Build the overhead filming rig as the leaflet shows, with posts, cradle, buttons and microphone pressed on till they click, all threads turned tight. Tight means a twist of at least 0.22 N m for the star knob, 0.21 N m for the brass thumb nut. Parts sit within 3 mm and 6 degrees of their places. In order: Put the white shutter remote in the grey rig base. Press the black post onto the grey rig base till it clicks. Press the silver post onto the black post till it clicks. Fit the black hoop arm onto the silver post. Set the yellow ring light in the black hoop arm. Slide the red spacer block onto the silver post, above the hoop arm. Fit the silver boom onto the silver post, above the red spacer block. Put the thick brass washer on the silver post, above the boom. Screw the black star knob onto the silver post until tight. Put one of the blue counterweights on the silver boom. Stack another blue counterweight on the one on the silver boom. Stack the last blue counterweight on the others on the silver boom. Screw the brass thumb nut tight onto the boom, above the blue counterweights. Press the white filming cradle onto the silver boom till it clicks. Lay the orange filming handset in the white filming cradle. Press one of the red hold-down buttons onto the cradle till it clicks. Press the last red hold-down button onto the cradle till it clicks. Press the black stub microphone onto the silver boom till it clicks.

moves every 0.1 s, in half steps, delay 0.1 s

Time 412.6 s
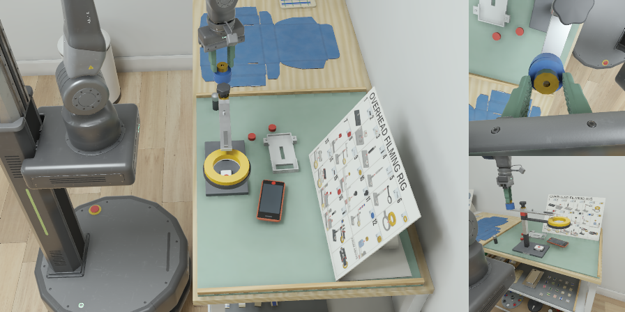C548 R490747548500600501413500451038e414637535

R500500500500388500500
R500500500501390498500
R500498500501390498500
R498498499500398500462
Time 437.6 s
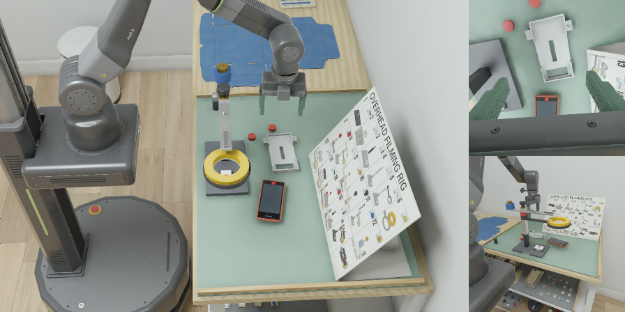C548 R531779534499600501600501496094e462656539

R509594497501484498500
R505584496501490498500
R501560498
R500534500500498500500
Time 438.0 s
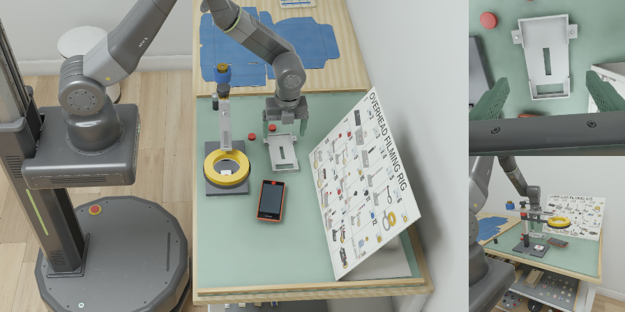C548 R533799533499600501600500507094e475667541

R497514501
hold
hold
hold
hold
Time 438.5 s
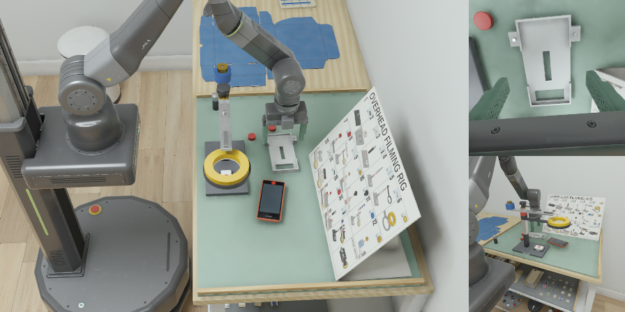C548 R533802533499600501600500507094e478670541

R498508499
R499518497
R499534497499500497500
R499546497
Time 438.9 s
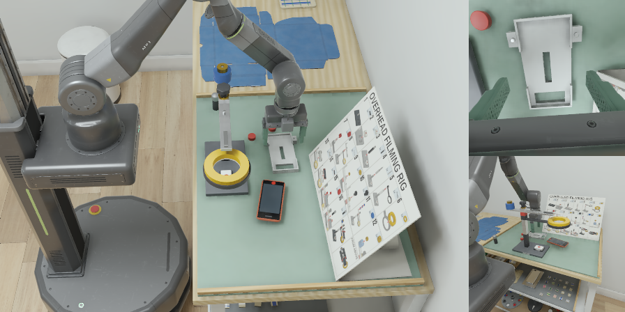C548 R534805533500600501600500507094e479672541

R498548499498500499500
R500540500
R498528499
R498520499
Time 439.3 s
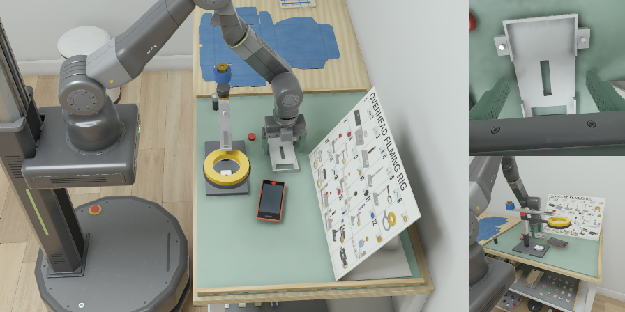C548 R534815532500600500600500507094e484678542

R498510499
hold
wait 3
R500498500500500500460
R500498500500500500460
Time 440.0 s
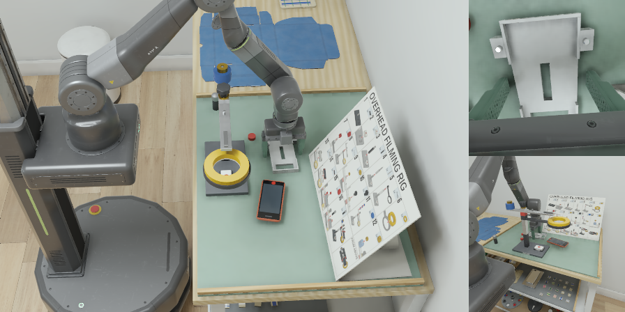C548 R534817532501600500600499507094e486680542

R497500501500500500460
hold
R498498499500500500460
R498498499500500500490
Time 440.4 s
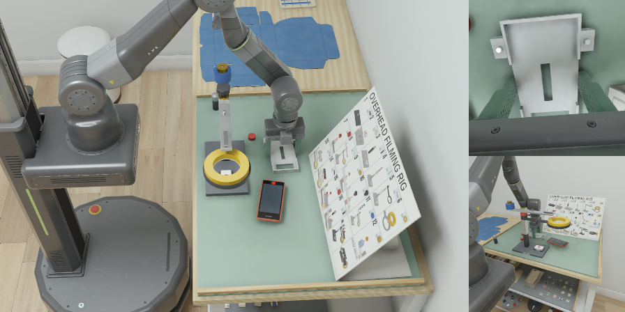C548 R533818532500600500600500507073e486680542

R498498499500500500490
R499498502500500500490
hold
R498498499
hold
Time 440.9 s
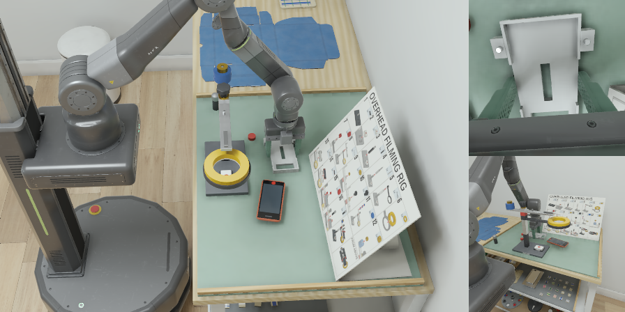C548 R534818532500600500600500507073e486680542

hold
hold
R499486502
R498468499
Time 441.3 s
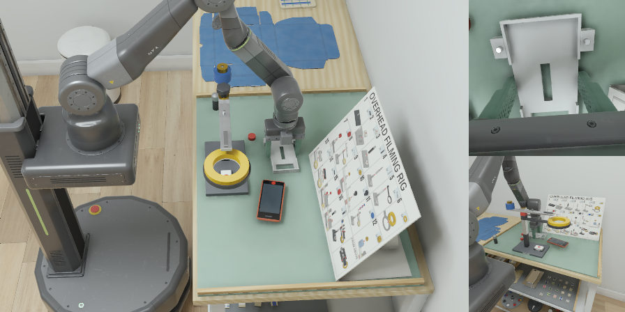C548 R534817532500600500600500507073e486680542

R496444495
R490422489
R482410476500502500500
R472408463
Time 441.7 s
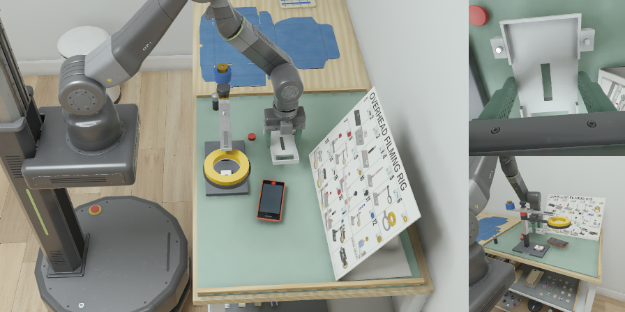C548 R532804531500600500600500507073e480672541

R467410455500502500500
R465412451
R465414448
R465414448500502500500
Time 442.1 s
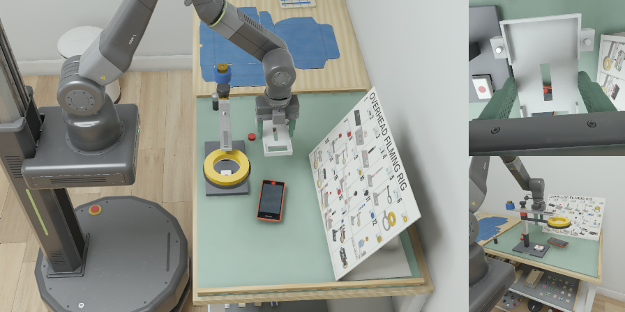C548 R525784520501600500600499506073e465658534

R462416449
R462416449499502502500
R465416448
R465416448500502500500
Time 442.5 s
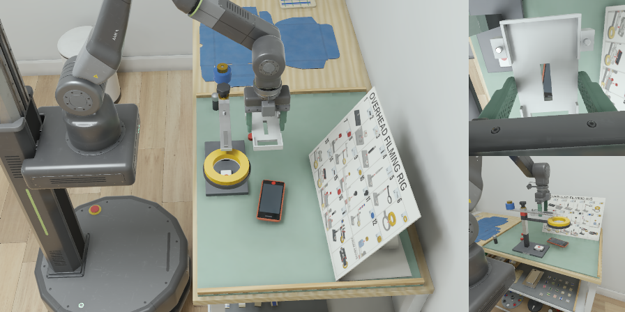C548 R517765509501600500600499505073e450649528

R467420452
R470430459
R476450470
R485468483
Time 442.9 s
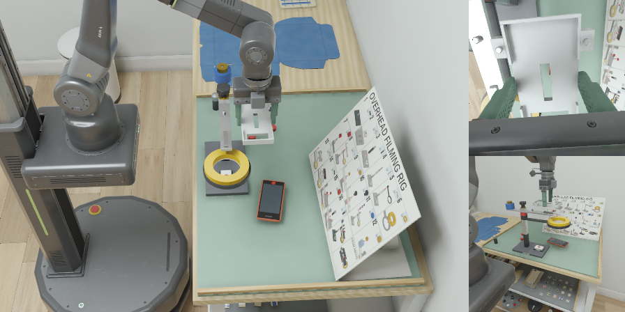C548 R511749499501600500600499504073e437643525

R493486493
hold
hold
R500498500
hold
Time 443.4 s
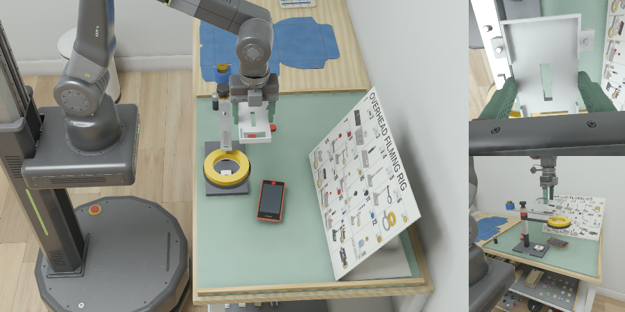C548 R509747497501600500600499504073e434642525

R494498498
R483500496
R467502488
R448506480
R437510476
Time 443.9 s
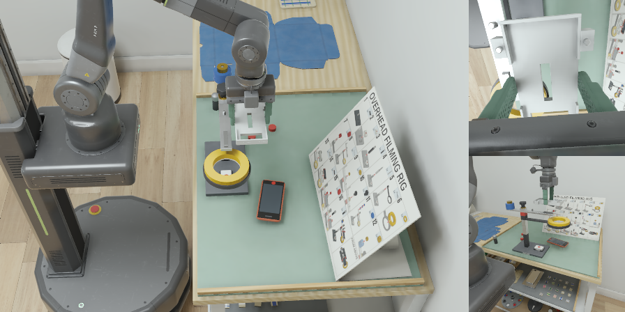C548 R506747496501600500600499504073e431641524

R437514476499500502500
R453520481
R473522490
R488518497
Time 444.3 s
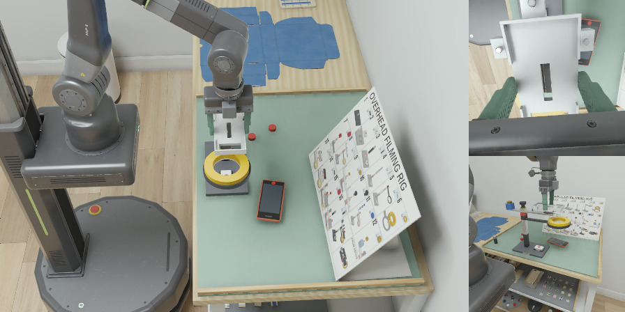C548 R494751491500600500600500504073e425639524

hold
hold
hold
hold
hold
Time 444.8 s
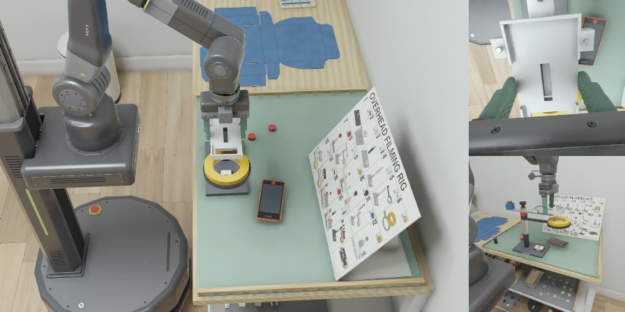C548 R492753490500600499600500504073e426639523

R500500500500502500500
R500504500
R499508502
R497510501
R497508501
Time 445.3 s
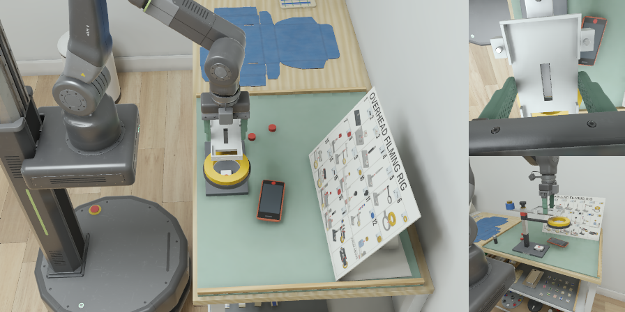C548 R492754490500600499600500503073e426640523

R499504502
R499502502
hold
R497502501500500500500
hold
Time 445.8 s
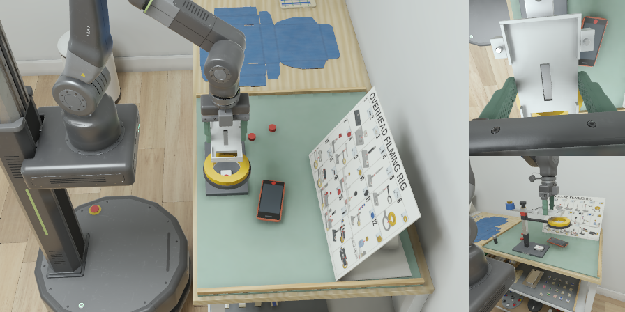C548 R493755490500600500600500503073e427640523

hold
R499510502
R499520502500498500500
R499526502
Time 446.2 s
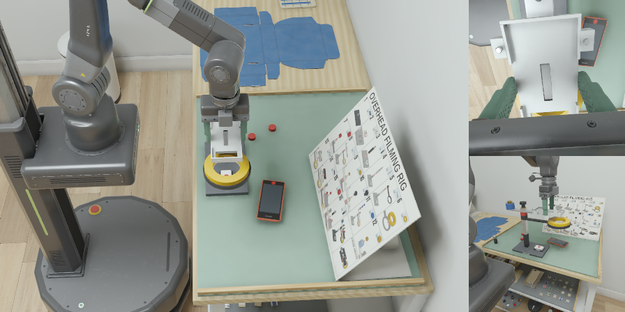C548 R492756490501600500600500503073e427640523

R499534502
R499536502
hold
R498536503
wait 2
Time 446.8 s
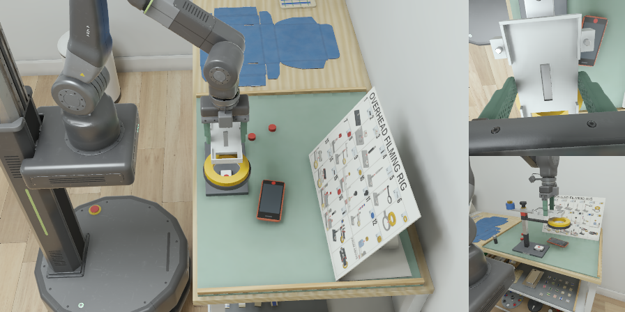C548 R492756490501600499600499503073e428640522

R498526503
R498516503
R498506503
R498496503
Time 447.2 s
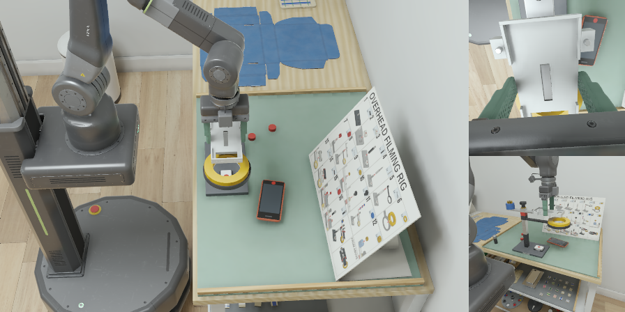C548 R492756490501600499600499503073e427640523

R499494502
hold
hold
R497496501502500501517
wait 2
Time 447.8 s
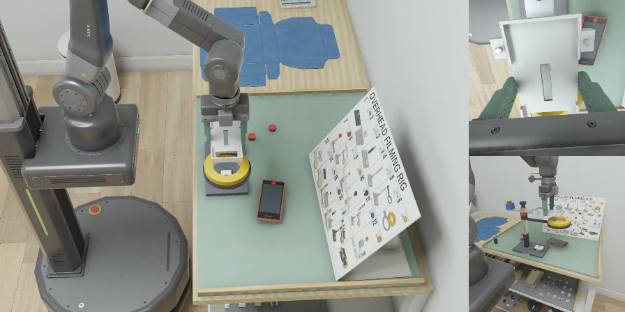C548 R493756490501600498600499503073e427640523

hold
R499498502
R499488502
R501478503500500500497
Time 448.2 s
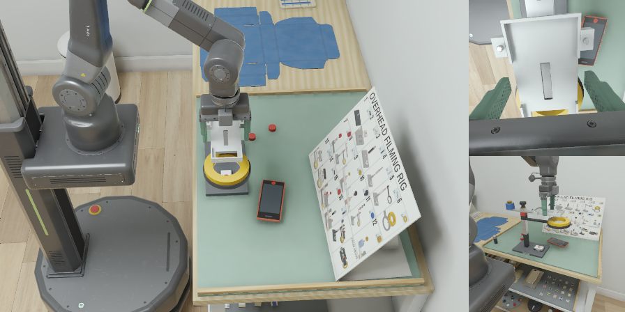C548 R492755490500600499600500503090e427640523

R511468502
R526466505
R555474507
R583488509500504500500
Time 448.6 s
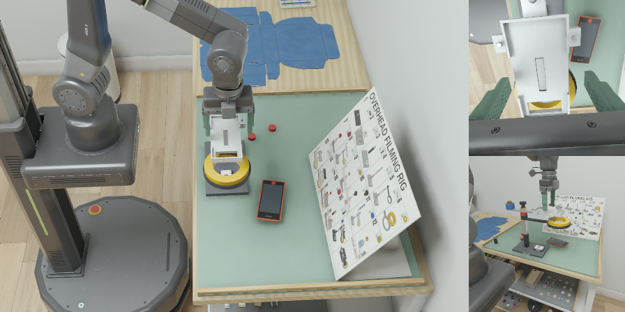C548 R495749490500600499600500503090e425639524

R594506506500508500500
R593522504501508498500
R582546503501508498500
R563568506501510498500
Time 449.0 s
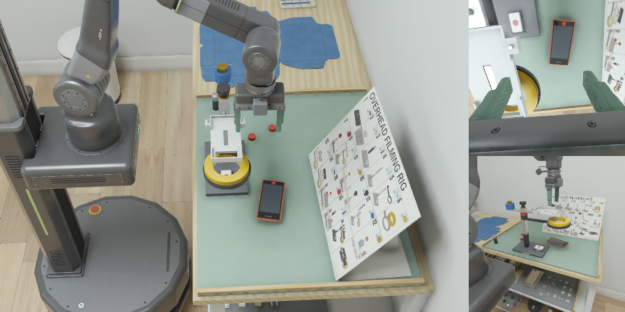C548 R515749492500600499600500499087e441644522

R541586503501510498500
R520594499500510500500
R504598493498510499500
R497598491499508497500
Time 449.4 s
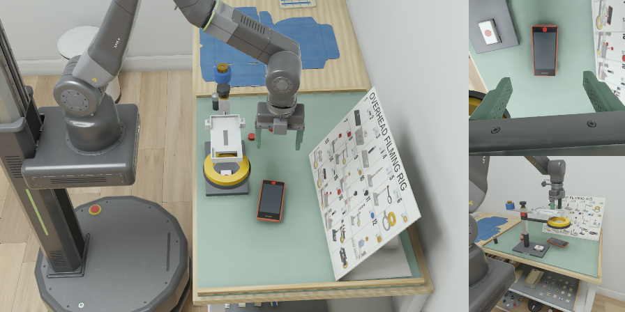C548 R525767492499600500600501491087e457653520

R492598487501508498500
R491596485500510500500
R489590483
R490578486501504498500
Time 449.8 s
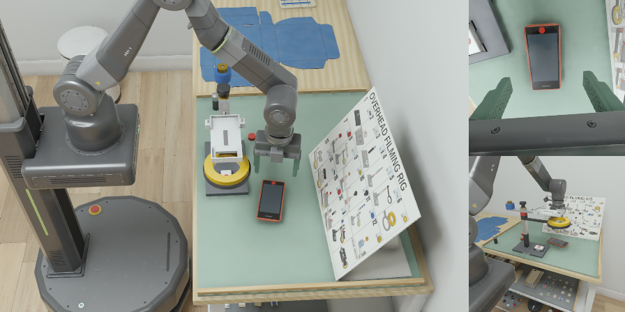C548 R524790489500600500599500484087e469662516

R491554492
R493532496
R496514499498500499500
hold
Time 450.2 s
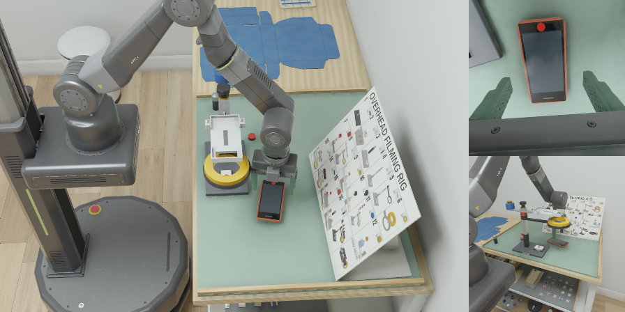C548 R523803487500600501598500483087e476669513

hold
hold
hold
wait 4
R497510501
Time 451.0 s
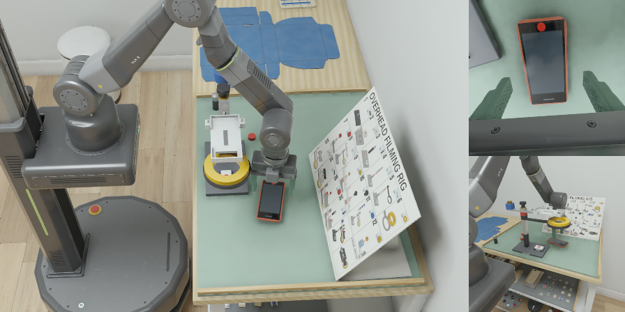C548 R523803487501600500598499483087e476669513

R496524502
R496538502
R496544502
R497538501499500502500
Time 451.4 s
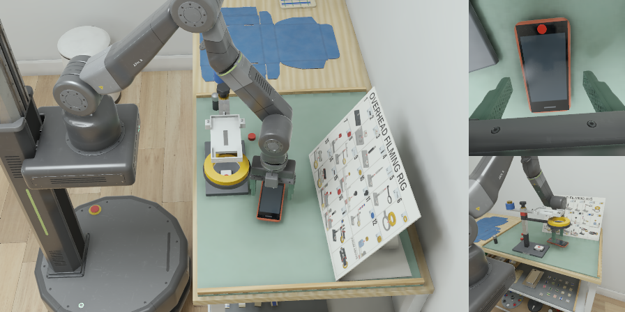C548 R523810487500600500598499483087e479672513

R497526501
R497512501500500500500
hold
R499498502
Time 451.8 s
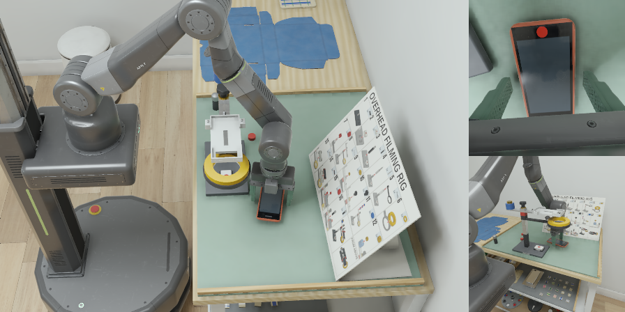C548 R522815487500600500598500482087e482676512

hold
R499500502500500500475
hold
hold
hold
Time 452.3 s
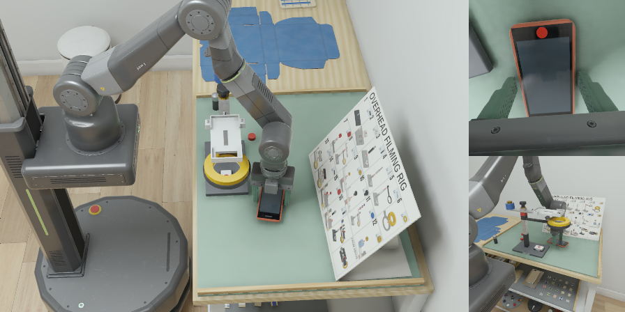C548 R522815487500600500598500482066e483677512

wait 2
R498498499500500500495
hold
R499498502
hold
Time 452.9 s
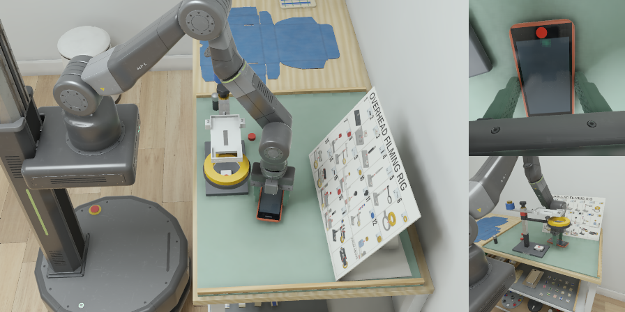C548 R522815487500600500598500482066e483677512

hold
R499486502500500500490
R501468503
R505444510
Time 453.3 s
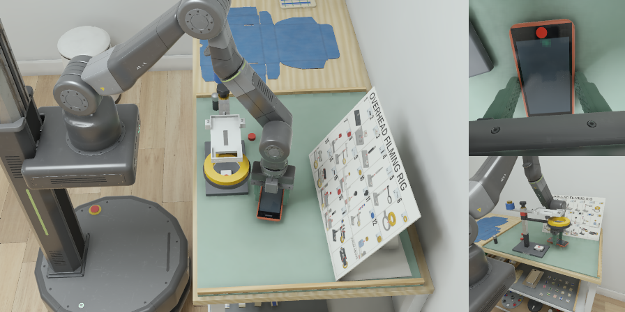C548 R523813487499600500598500482066e482676512

R511424519
R510408521
R503400517
R497396512
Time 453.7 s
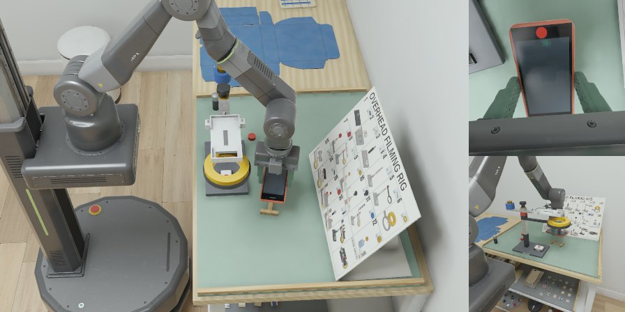C548 R525796490500600500598500482066e474667516

R492396509
R488396507
R485396505500498500500
R483398503500488500500
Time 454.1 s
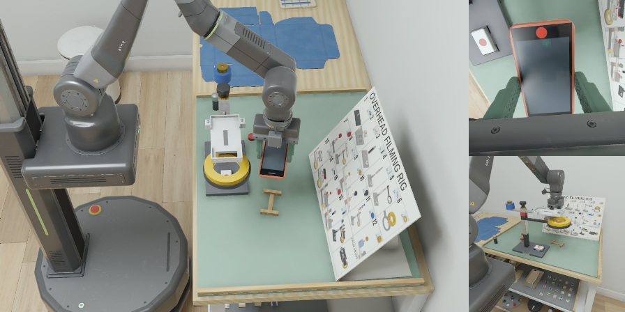C548 R523773492500600500598500483066e460655519

R478402500500478500500
R468410494500474500500
R454418489500476500500
R437440490500484500500
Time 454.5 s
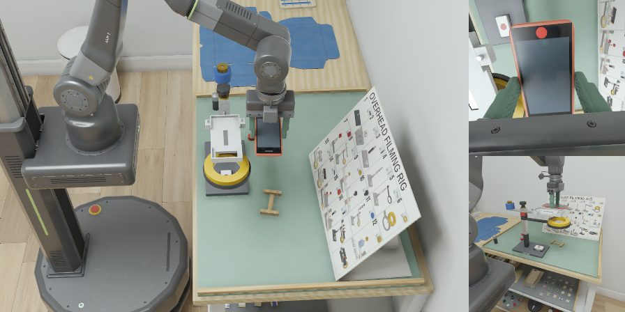C548 R517752491500600500600500499066e446647521

R427464495
R441482499
R461492501
R483498501
